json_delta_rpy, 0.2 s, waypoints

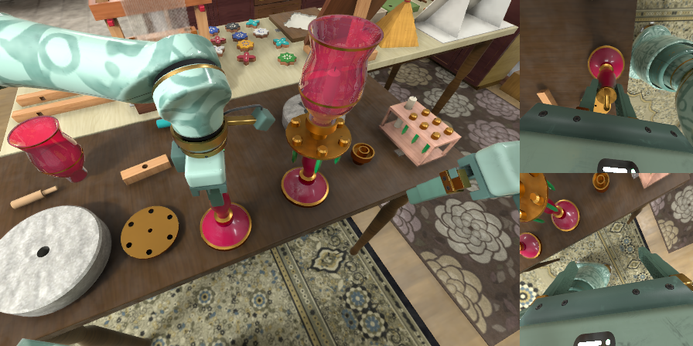R 393 -239 216, 32 9 -94, 26 -97 0, 110. L 396 110 145, 0 0 -100, -97 -25 0, 30. Base. Camera 174 9 507, 59 7 -80, 12 -99 0

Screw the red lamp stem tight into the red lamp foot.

{"right": {"position": {"x": 0.1, "y": -0.2, "z": -0.1}}, "left": {"position": {"x": -0.5, "y": -1.2, "z": -2.1}, "rotation": {"roll": 0.2, "pitch": -0.4, "yaw": -28.5}, "grip": 0.00}}
